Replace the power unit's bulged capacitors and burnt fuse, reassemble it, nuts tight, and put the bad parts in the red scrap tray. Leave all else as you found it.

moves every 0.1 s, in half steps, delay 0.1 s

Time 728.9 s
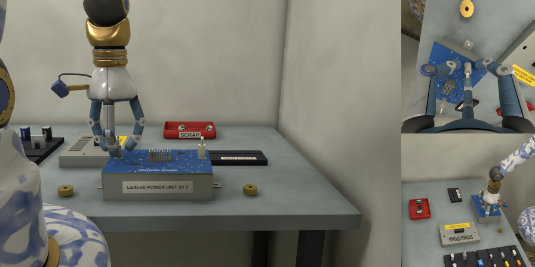C515 R460549407502600500496500600033t500476646i521512646m479512646e448431348

R500498500t500499500i501500500
R500488500
R499472503500496500500
R496446509500472500500
R489428522500446500500
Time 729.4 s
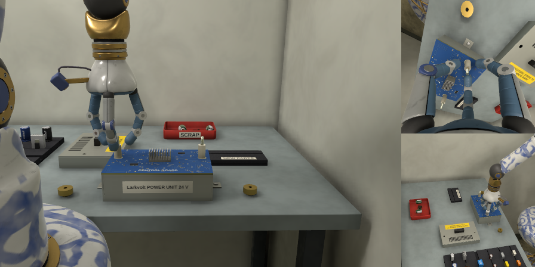C515 R460545407502600500492500600034t500475646i522512646m479512646e448431346

R477434545498432501500
R464452571497426499500
R454482590498424501500
R450508595498422501500
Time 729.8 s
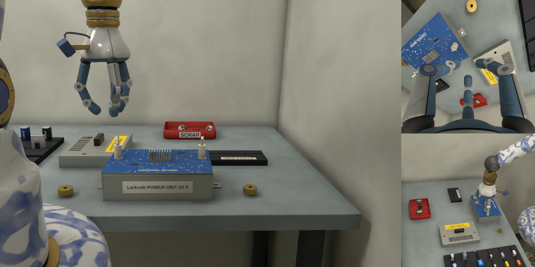C515 R454532419502600500444501583034t500475646i522512646m479512646e448430346

R452528594498422501500
R452540591501422502500
R455552587502422503500
R459560578501424502500
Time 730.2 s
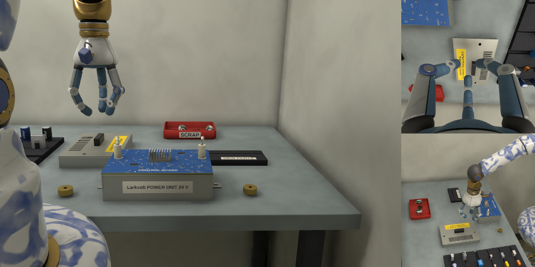C515 R443538439501600499407501537034t500475646i522512646m479512646e448439364

R471558555503438501500
R484548532503456501500
R492526514503478501500
R496508505501492502500
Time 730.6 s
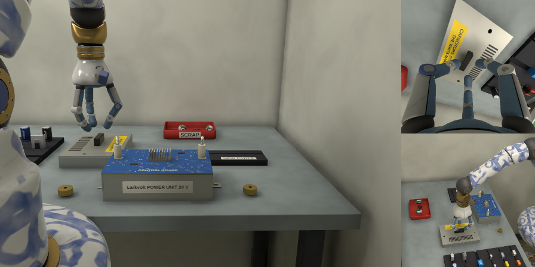C515 R438549449500600499400500497034t500475646i522512646m479512646e449449378

hold
R502500499
hold
hold
hold
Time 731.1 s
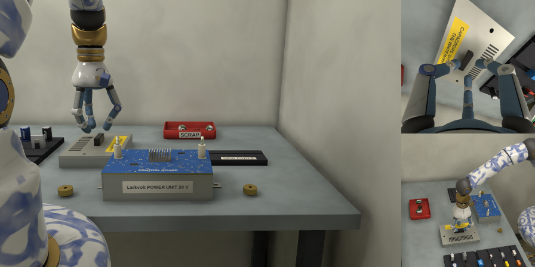C515 R438550450500600500400500495034t500475646i522512646m479512646e449450379

R503510501
R504522500
R503526501
R500526500
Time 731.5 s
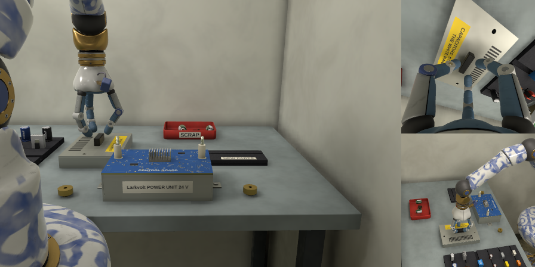C515 R438553450500600499400500495034t500475646i522512646m479512646e449450380

R500522500
R502516499
hold
R500502500
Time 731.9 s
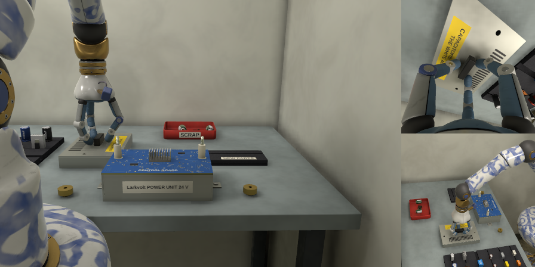C515 R438557450500600499400500495034t500475646i522512646m479512646e449452381

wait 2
Rt500502500i498499500m502499500
Rt500507500i493496500m507496500
Rt500511500i490495500m510494500
Rt500502500i498499499m502499499
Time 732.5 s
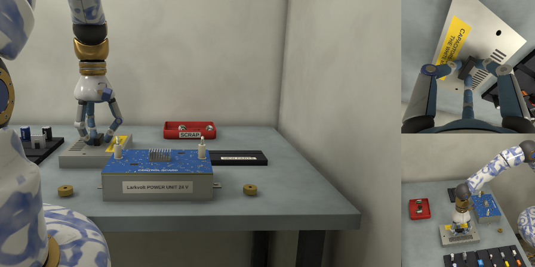C515 R438557450500600500400500495026t500479646i518510647m482510647e449452381

Rt500504498i493496496m507496496
Rt500510494i487491491m513491491
Rt500515492i483489489m518489489
R500498500t500515492i488491492m513490492
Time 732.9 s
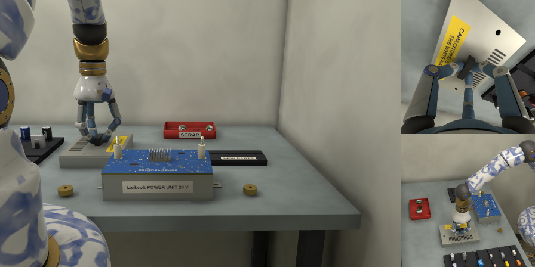C515 R438558450500600500400500495012t500482645i509508643m491507643e449452381

Rt500517492i493491496m507490495
Rt500517491i494490496
Rm505489495
Ri495489495m505488495
R500496500
R500486500i496488495m505488495
R501472497502506499500
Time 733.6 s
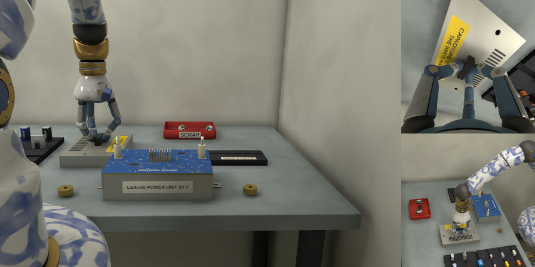C515 R438557450500600500400500495008t500482645i507507642m493507643e449452381

R507446492502532499500m504487495
R515422482500558500500t500517491i497488495m503487495
R532416466500574500500e489456447
R546422451500582500500e493452438
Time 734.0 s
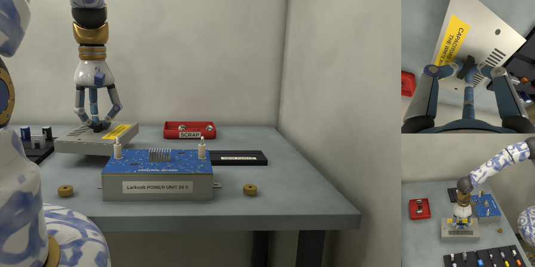C515 R440546448500600500402500518008t500482646i507506642m493506643e448447376

R556434441498586501500i498488496m502487495e500454434
R566448433498586501500
R570460429498586501500t500519490i499488497m501487496
R571468426500586500500
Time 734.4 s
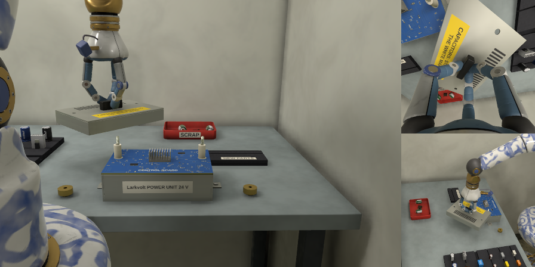C515 R452532436500600500432499573008t500481646i507506643m493505643e448437361

R572476423499584498500i500488497m500487496
R573484422497578499500
R574492424498548501500
R571500426
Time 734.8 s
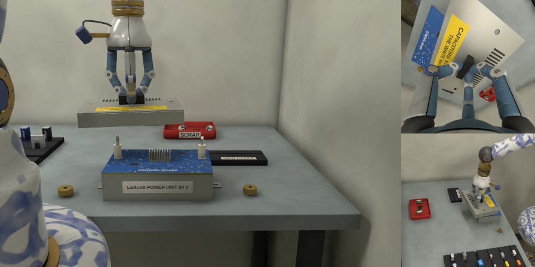C515 R467527419500600501488499599009t500481646i507505643m493505643e449431347

R558512440499502498500
R543520458
R522526478
R507528492
